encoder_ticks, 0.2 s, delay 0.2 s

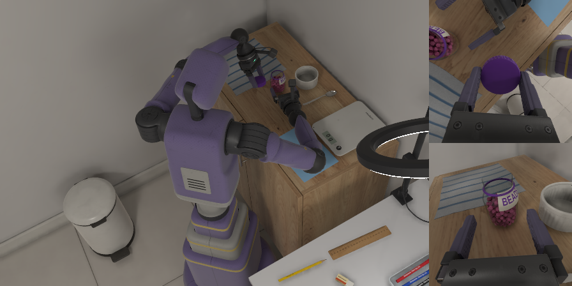R joints 25 47 -39 95 145 -1 83, 476 -152 62, 86 49 -14, 50 -87 0, 68. L joints 94 -1 -79 47 103 -88 129, 426 -76 149, -19 -36 -92, -98 18 13, 50. Torso joints 316. Camera -768 -455 1463, 54 27 -80, 29 -95 -13
2327,2585,1608,3123,3695,2038,2995,68,3119,2039,1151,2583,3221,1042,3520,50,316

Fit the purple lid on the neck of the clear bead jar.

2437,2456,1565,2937,3667,1990,2977,68,3119,2039,1151,2584,3221,1042,3521,40,316
